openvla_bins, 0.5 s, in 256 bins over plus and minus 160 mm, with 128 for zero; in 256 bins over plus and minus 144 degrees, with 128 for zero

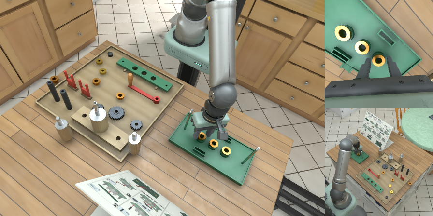R 144 97 784, -11 60 79, -97 11 -22, 40. Base. Camera 718, 10 -58 -81

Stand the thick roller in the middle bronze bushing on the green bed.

96 82 68 128 128 128 92 128 128 128
